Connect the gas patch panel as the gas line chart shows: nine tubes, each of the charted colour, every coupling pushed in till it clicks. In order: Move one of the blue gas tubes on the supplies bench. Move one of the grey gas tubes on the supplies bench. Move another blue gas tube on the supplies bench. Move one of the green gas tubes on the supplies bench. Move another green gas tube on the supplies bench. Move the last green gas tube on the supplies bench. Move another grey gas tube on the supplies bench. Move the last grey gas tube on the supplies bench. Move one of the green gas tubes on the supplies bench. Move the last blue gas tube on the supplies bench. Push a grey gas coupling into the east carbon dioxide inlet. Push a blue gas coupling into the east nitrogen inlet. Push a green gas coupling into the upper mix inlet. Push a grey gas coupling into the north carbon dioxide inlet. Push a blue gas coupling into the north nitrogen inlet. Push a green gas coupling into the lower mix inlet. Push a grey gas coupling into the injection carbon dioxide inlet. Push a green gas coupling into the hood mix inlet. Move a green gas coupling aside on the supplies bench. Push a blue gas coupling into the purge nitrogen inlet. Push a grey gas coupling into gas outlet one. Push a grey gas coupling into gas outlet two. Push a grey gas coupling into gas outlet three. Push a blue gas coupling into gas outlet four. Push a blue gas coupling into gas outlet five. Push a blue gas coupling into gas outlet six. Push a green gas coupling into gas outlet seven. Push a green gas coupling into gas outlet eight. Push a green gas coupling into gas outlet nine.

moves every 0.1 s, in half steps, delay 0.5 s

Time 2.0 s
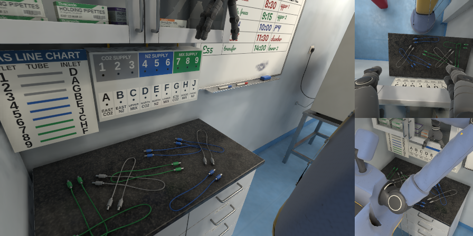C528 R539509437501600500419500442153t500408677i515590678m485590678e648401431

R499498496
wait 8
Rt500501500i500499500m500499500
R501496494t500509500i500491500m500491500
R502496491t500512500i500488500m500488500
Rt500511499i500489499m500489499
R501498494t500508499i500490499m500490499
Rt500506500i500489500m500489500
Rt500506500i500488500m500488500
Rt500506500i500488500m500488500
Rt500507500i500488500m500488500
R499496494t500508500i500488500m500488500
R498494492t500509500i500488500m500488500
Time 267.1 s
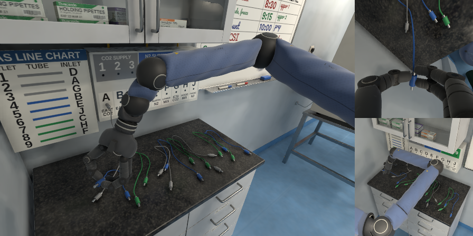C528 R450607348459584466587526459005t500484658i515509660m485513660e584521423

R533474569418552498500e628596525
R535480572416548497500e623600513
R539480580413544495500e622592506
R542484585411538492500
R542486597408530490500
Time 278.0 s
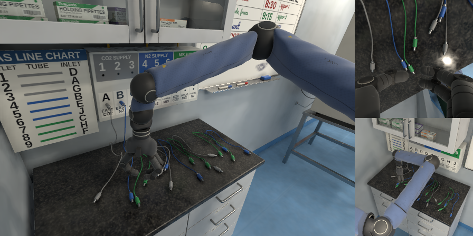C528 R473634377500600493600500494023t500477658i515522660m485522660e572509414

R505562552502504502500
R504566540
R504560528e493538506
R501550516e490532502
R502536508e492526502
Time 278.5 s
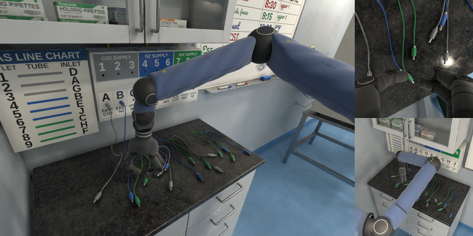C528 R474642387500600492600499492023t500477658i515522660m485522660e574516417

R502524500
R502514498
R500504498
hold
R500500498
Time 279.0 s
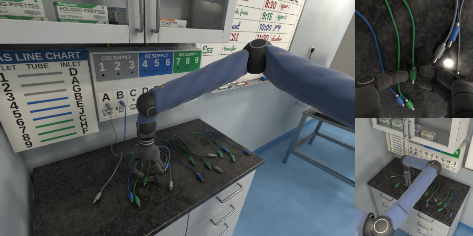C528 R474658396500600493600500491023t500477658i515522660m485522660e573524419

hold
Ri500500502
R499500496
R497500495t500503500i500497501m500496500
Rt500505500i500496501m500495500
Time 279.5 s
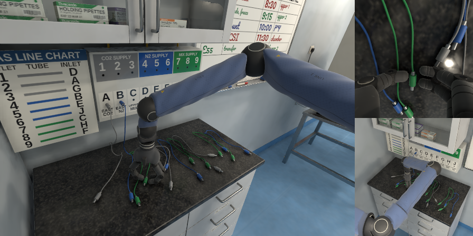C528 R475661396499600493600500491023t500477658i515521659m485522660e572526419

Ri500496501
Rt500504500i500496501m500495500
Rt500503500i500496501m500495500
R500500498500498500500t500499500i500496501m500495500
Rt500498500i500496501m500501500
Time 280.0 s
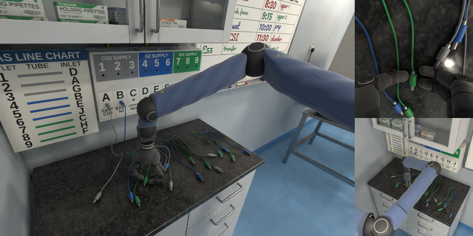C528 R474661396499600494600500491018t500479658i515519659m485519660e572526418

Ri500496501
Ri500496501
Rt500501500i500501501m500499500
Rt500508497i500496498m500493497
Rt500515492i500491495m500488494
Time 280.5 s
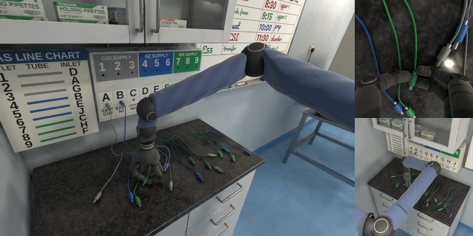C528 R474661396500600494600500492011t500481658i515514659m485515660e572526418

Rt500519489i500486493m500484492
R501494496m500485492
R501488496
R500476498t500516491m500486493
R500464498t500513493i500490495m500488494
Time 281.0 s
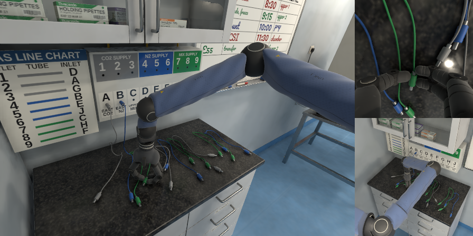C528 R474661396500600494600500492007t500483658i515512658m485514660e572526418

R501444496t500512493
R501428496498502500500i500490495m500488494
R497410496495512505500t500513492i500489495m500487494
R491406496488528513500e555478521
R485428495478548523500t500515491i500487494m500486493e586514542
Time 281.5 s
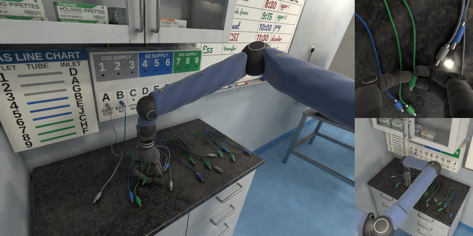C528 R474657396499600494600500492006t500484658i515511659m485514660e573524418

R480458494467564529500t500517489i500486492m500484491e605560556
R481476498457572529500t500518489i500485492e618586559
R480472502453572528500m500483491
R484466503446570525500
R489462504441566522500
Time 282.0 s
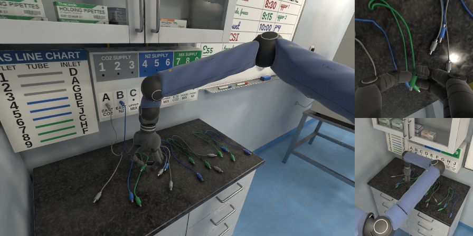C528 R472637395488598487596508472006t500484658i515511659m485514660e586517423

R496456511437564519500
R503452516434560516500e612584518
R508448521429556514500e609580512
R511444524425552511500e603580503
R518442529420546510500e600578498
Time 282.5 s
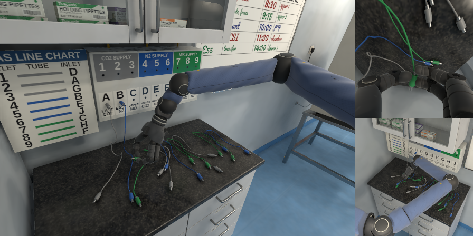C528 R466629395454582466559499419005t500484658i515511659m485513660e614539436

R521436534418540509500
R527434543415534505500
R529428551415530503500
R525424564414522501500
R515424574419516502500
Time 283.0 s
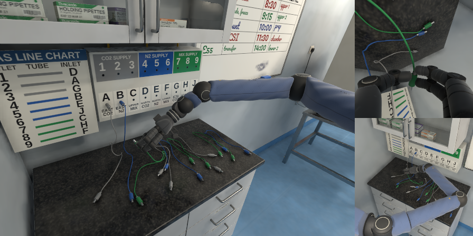C528 R468615401428551454516447417005t500484658i515510659m485513660e641557439

R481436586441508502500e485536497
R449452588470504502500e440516506
R434466577488502502500
R445478560
R464486542
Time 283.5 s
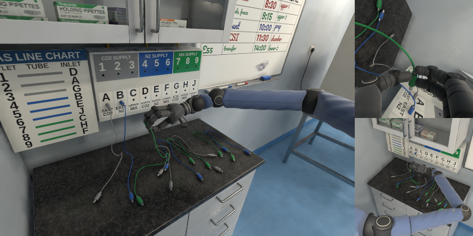C528 R473595416416516448500404472005t500484658i515510659m485513660e657571437

R479492529t500517490i500487493m500485492
R490496512t500514492i500489494m500487493
Ri500490495m500488494
R500496498t500514492
hold
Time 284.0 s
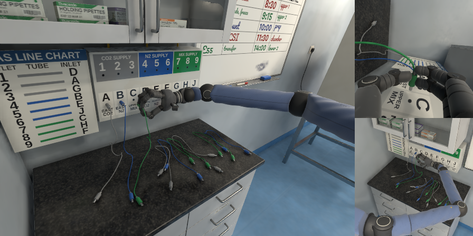C528 R460587435415508448500401486005t500484658i515510659m485513660e643572437

hold
hold
hold
R502496498
hold
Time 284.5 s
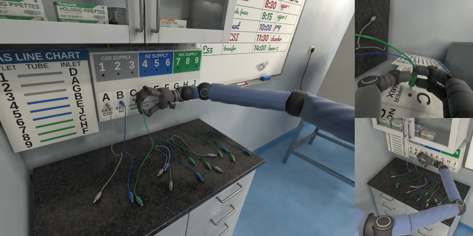C528 R459587437415508449500401486006t500484658i515511660m485513661e641572437

hold
hold
hold
hold
hold
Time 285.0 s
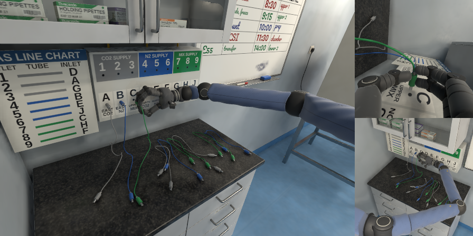C528 R459587437415508449500401486006t500484658i515511660m485513661e641572437

hold
R499494504
R497494513502498502500
R494496511
R491496506
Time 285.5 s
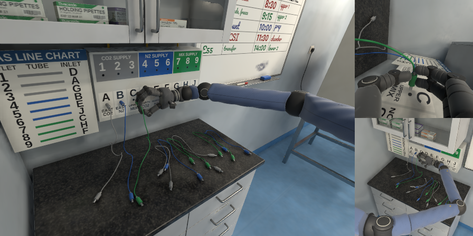C528 R459587437415508449500401486006t500484658i515511660m485513661e641572437

R492496502
R492494500
R491496498
R492496500
R496498501
